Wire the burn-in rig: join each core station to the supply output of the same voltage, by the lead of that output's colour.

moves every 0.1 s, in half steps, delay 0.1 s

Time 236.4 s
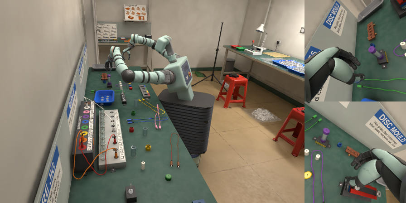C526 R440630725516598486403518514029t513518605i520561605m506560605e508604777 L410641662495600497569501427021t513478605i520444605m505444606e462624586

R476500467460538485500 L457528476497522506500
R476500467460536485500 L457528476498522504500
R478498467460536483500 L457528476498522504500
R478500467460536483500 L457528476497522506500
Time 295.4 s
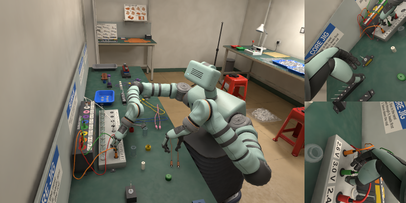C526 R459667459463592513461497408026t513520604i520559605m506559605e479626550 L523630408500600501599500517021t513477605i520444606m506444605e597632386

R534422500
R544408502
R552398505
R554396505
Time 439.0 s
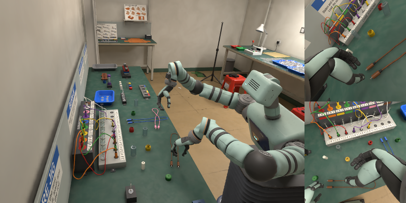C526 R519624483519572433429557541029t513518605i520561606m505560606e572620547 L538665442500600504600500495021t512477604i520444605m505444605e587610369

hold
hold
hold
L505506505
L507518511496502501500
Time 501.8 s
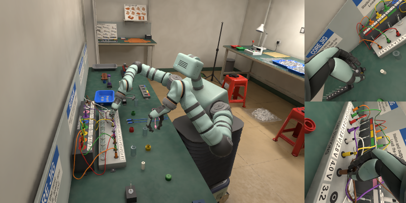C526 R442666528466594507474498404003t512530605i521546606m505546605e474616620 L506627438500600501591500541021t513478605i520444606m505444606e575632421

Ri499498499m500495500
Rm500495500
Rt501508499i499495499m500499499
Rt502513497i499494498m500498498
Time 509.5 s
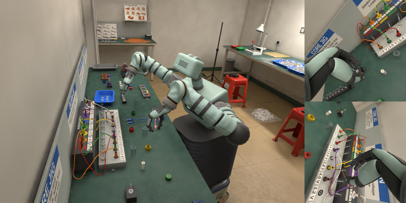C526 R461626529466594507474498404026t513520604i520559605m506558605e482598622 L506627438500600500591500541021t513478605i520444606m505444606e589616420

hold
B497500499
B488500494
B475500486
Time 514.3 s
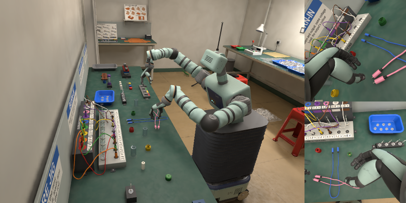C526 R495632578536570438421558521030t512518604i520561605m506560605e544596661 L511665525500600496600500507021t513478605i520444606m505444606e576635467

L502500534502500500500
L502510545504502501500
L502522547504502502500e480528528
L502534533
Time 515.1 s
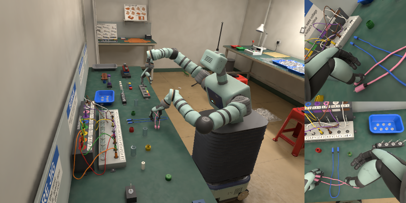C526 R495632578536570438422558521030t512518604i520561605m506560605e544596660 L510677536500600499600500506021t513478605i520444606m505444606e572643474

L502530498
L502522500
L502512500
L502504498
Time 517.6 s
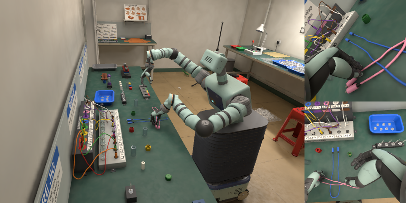C526 R495632578536570438422558521030t512518604i520561605m506560605e544596660 L510682536500600499600500506000t513469606i521458605m506457605e573647474

L485492508
L483494510
L485498510
L489502507
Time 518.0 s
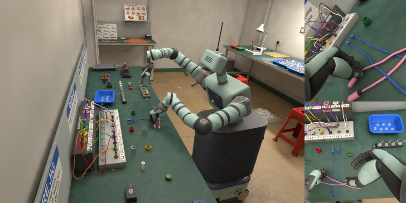C526 R495632578536570438422558521030t512518604i520561605m506560605e544596660 L506682538500600499600500506000t513469606i521459605m505458605e570647477

L496502503
L500502502i499503499
Lt500496498i499499500m500498499
L502498498t500503499i500492501m500491500
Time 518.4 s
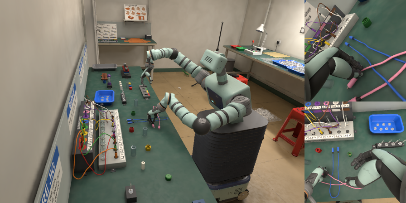C526 R495632578536570438422558521030t512518604i520561605m506560605e544596660 L505683538500600499600500506000t512469606i521459605m505458605e570647478

Lt500508499i500486500m500487500
Lt500509500i500486500m500489501
Li499492500
Lm500497500
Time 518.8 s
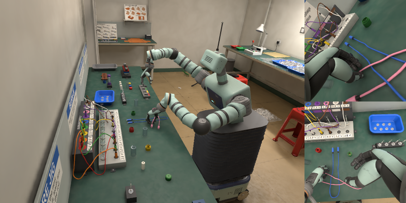C526 R495632578536570438422558521030t512518604i520561605m506560605e544596660 L505683538500600499600500506018t512476605i520445606m505446605e570647478

hold
hold
hold
L502494500
L502488500
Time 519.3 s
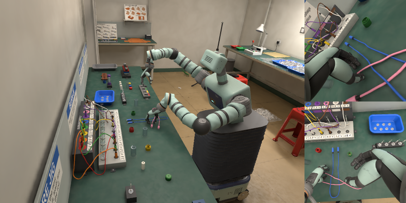C526 R495632578536570438422558521030t512518604i520561605m506560605e544596660 L505683538500600499600500506021t512478605i520444606m505444605e570647478

L502480500
L504468499
L504456499
L503450494
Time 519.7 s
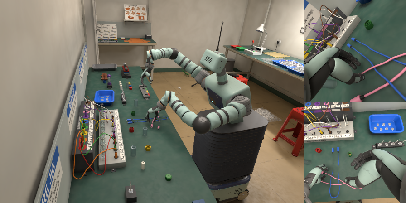C526 R495632578536570438422558521030t512518604i520561605m506560605e544596660 L505677538500600499600500506021t512478605i520444606m505444605e570644478

L504452488
L505460476
L505468464
L505472460
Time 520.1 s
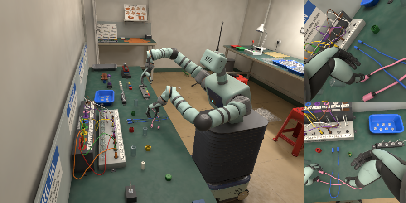C526 R495632578536570438422558521030t512518604i520561605m506560605e544596660 L505668533500600499600500506021t512478605i520444606m505444605e571639474

L507476461
L506482469
L505488480
L503492492
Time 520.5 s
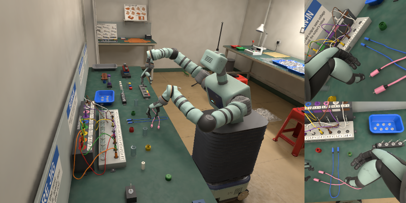C526 R495632578536570438422558521030t512518604i520561605m506560605e544596661 L506665527500600499600500506021t512478605i520444606m505444605e574637470

hold
hold
hold
L501506504500506500500
L499518508500510500500
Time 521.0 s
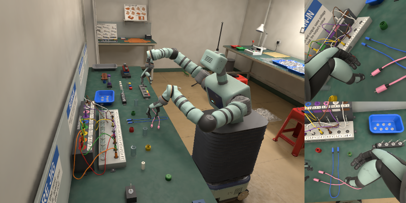C526 R495632578536570438422558521030t512518604i520561605m506560605e544596660 L506665527500600499600500505021t512478605i520444606m505444605e574638470

L498536512500514500500
L498550514500516500500
L501552510500512500500
R502496500 L501548504
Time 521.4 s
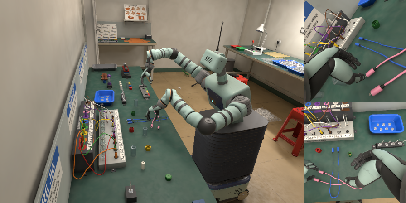C526 R495632578536570438422558521030t512518604i520561605m506560605e544596660 L505674529500600499600500494021t512478605i520444606m505444605e575645471

L502538502500502500500
L504528501
L504516499
L502508498
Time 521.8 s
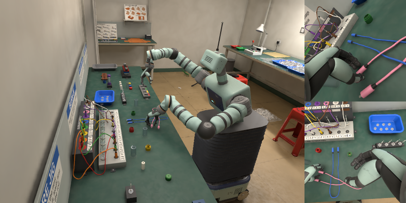C526 R495632578536570438422558521030t512518604i520561605m506560605e544596660 L505683530500600499600500493021t512478605i520444606m505444605e575649471

hold
L502498500
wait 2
Li501500499
L502498502t500495500i501504500m500503500
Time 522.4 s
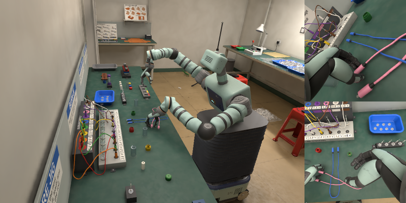C526 R495632578536570438422558521030t512518604i520561605m506560605e544596660 L505683530500600499600500493021t512478605i520444605m505444605e575650471

Lt500493500i500505500m500505500
Li500505500m500505500
Lt501493500i500506500m500505500
Lt501493500i500506500m500505500
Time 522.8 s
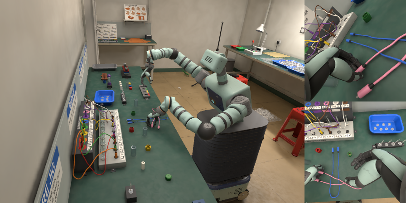C526 R495632578536570438422558521030t512518604i520561605m506560605e544596660 L505683530500600499600500493011t512473605i520450606m505449605e575650471

Lt501496499i499500500m500505500
Lt501493498i499503499m500501499
Lt501487495i499506497m500503497
Lt502482493i498510496m500506496
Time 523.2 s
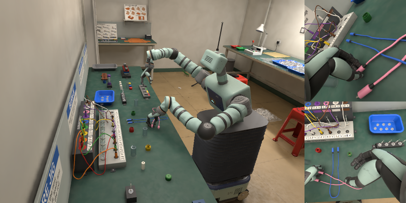C526 R495632578536570438422558521030t512518604i520561605m506560605e544596660 L505683530500600499600500493008t512471605i520451606m505450605e575650471

Lt502481493m499508497
Lm499508497
hold
R502498498 L502496498t503483494
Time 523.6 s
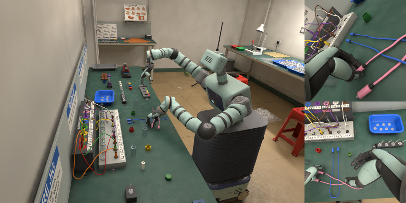C526 R495632578536570438422558521030t512518604i520561605m506560605e544596660 L505683530500600499600500493007t512470605i520451605m505450605e575650471

R505500495 L502484498
R505504491 L502470500
R508508485 L502448500
R511512477 L504432501500500502500
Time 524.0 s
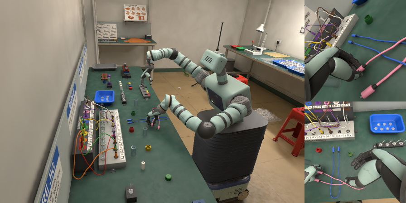C526 R496634576536570438422558521030t512518604i520561605m506560605e543597660 L505677530500600499600500493007t512470605i520451605m505451605e575646471

R511514473 L505430507503496508500
R510516471 L506436513508494517500
R510518471 L507452521514490530500
R511518473 L508466529519486539500
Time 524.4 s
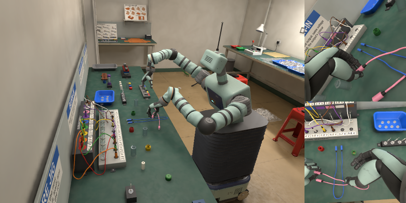C526 R497638570536570438422558521030t512518604i520561605m506560605e541597656 L505664533486599504599514498007t512470605i520451605m505451605e575642470

R511516473 L510474532522486545500
R511516473 L512476536524486547500
R512518471 L512478536524484547500
R509516473 L510480535522484547500
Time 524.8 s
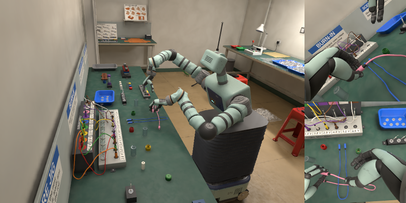C526 R499642564536570438422558521030t512518604i520561605m506560605e539597652 L506659541452586517588546515007t512470605i520451605m505451605e576651470

R509516473 L508482535522484545500
R509514477 L508484533521484543500
R508510483 L507488525516488534500
R505506489 L506492517509494521500t502483494i499509497
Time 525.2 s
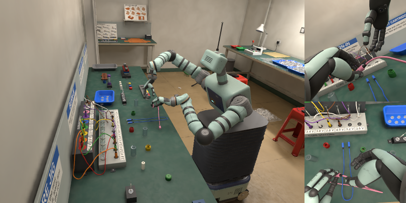C526 R501646559536570438422559521030t512518604i520561605m506560605e537598649 L506655547427565522568566532007t512470605i520451605m505451605e576664477

L505494509505498511500
hold
R504496501 L502498500
hold
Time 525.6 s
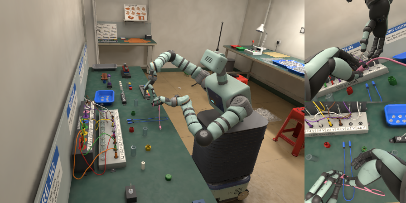C526 R501646558536570438422558521030t512518604i520561605m506560605e537598648 L507654549424561523564569534007t512470605i520451605m505451605e576666478

hold
hold
hold
R505502495
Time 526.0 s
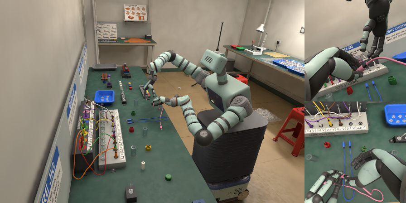C526 R501646558536570438422558521030t512518604i520561605m506560605e537598648 L506654549424561522565569534007t512470605i520451605m505451605e576666478

R509508489498502502500
R514516484496504501500e496500487
R517522480498504502500
R515520480498504502500
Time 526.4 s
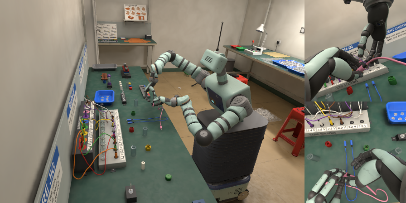C526 R503650555534569436421558522030t512518604i520561605m506560605e537598647 L506654549424561522565569534007t512470605i520451605m505451605e576665478

R512518481
R510510487
R507504493
hold
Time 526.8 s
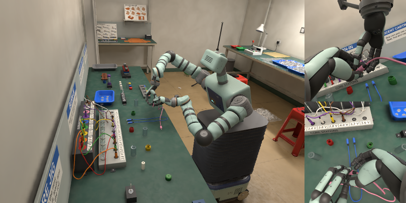C526 R505653552533569435422558522030t512518604i520561605m506560605e536598645 L506654549424561522565569534007t512470605i520451605m505451605e576666478

R504498501500500502500
Rt500503500i500497500m500497500
Rt500505500i500495500m500495500
Ri500495500
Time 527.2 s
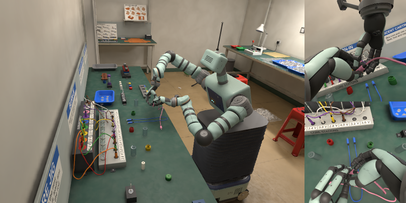C526 R505654552532569435421558522025t513520604i520558605m506558605e536598645 L506654549424561522565569534007t512470605i520451605m505451605e576666478

Rt500504500i500495500m500495500
Rt500504500i500495500m500495500
Ri500495500m500495500
Rt500503500i500495500m500495500
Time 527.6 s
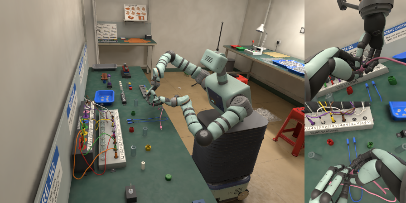C526 R505654552532569435421558522014t513525604i520552605m506552605e536598645 L506654549424561522565569534007t512470605i520451605m505451605e576666478

Rt500504500i500495500m500495500
Rt500504500i500495500m500495500
Rt500504500i500494500m500499500
R502496498t500501499i499498499m500499499
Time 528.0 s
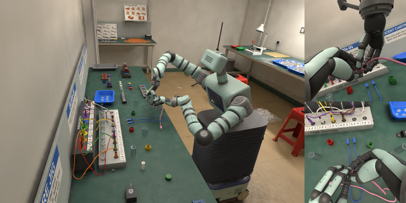C526 R505654552532569435421557522008t513528605i521548606m506548606e536598645 L507654548424561522565569534007t512470605i520451605m505451605e576666478

Rt501506498i498496498m499496498
Rt501510497i498494497m499494497
Rt501508498i499495498m500495498
hold
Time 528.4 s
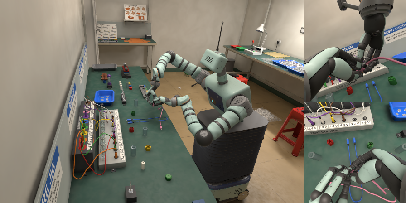C526 R505654552532569435421558522006t513529604i520548605m506547605e536598644 L507654548424561522565569534007t512470605i520451606m505450605e576666478

hold
Lt501491497i499504498m500504498
Ri499495498 Lt501500500i500501500m500501500
Lt500501500i500499500m500499500
Rt501508497m499495498 Lt500501500i500498500m500498500
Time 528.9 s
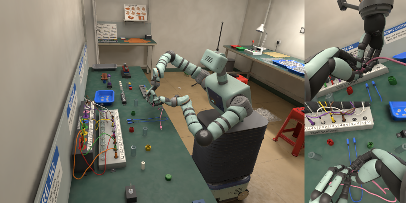C526 R505654552532569435421558522006t513529604i520548605m506547605e536598644 L507654548424561522565569534010t512472605i521450606m505450606e576666478

Lt500502500i500498500m500498500
Lt500503500i500497500m500497500
Rt501509498 Lt500506500i500494500m500494500
Ri499494499 Lt501504500i499493500m500496500
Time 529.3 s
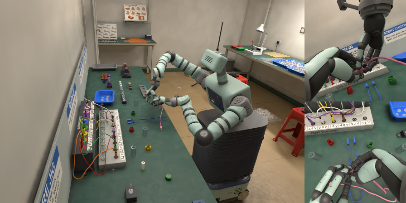C526 R505654552532569435421558522006t513529604i520548605m505547605e536598644 L507654549424561522565569534017t512475605i520447605m505446605e576666478

Rt500509497i499494498 Lm500498500
Li500499500
Rt501510497 L506494499i500501500
L513488496i500502500
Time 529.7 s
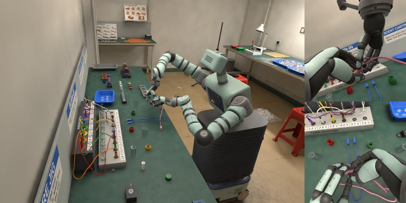C526 R505654552532569435421558522005t512529604i520547605m505547605e536598644 L507654548424561522565569534022t512477605i520443606m505444605e576666478

L525478493
L535470490
L535470490e503496492
L529476494e501494494
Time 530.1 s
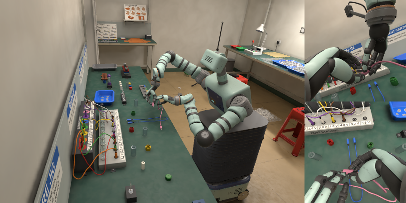C526 R505654552532569435421558522005t513529604i520547605m505547605e536598644 L513649546424561523565569534021t512478605i520444606m505444605e577666477

L519484496
hold
hold
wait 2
R506496503 B502501499
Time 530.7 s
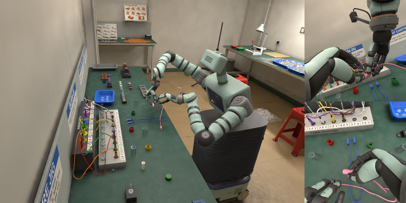C526 R505654552532569435421558522005t513529604i520547605m505547605e536598644 L515648546424561522565569534021t512478605i520444606m505444605e577666476

R510496503 B504502498
R512498502 B506504496
R516498502500498500500 B507505495
R520498503 L502496498 B509506494
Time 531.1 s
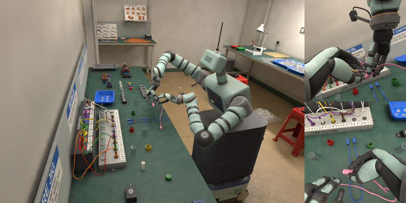C526 R505654552532569435421557522005t513529604i520547605m505547605e535598645 L513648546424561523565569533021t512478605i520444606m505444605e575666475

R522496505500496500500 B510506494
R521498507 B511507493
R523498507500496500500 B512508493
R526496505 B513508492
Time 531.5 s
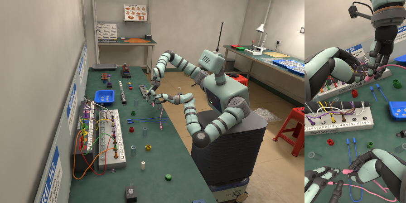C526 R505654552532569435421557522005t513529604i520547605m505547605e534597645 L509648544424561525566569532021t512478605i520444606m505444605e568666472

R526496505500498498500 B513508492
R525496507500496498500 B513508492
R525496507500496500500 B513508492
R524496505 B512507493
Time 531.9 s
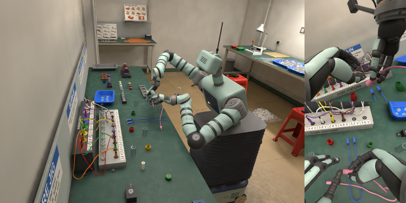C526 R505654552532569435421558522005t513529604i520547605m505547605e532597646 L503648543425561527566569530021t512478605i520444606m505444605e561666470

R522498505500498500500 B510506494
R520498505500496500500 B509506494
R516496504 B508505495
R512496504 B506504496
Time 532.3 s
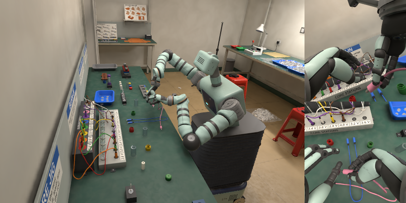C526 R505654552532569435421558522005t513529604i520547605m505547605e531596646 L499648542426561528567569529021t512478605i520444606m505444605e556666468

R510498503 B504503497
R508496501500498500500 B503501498
hold
hold
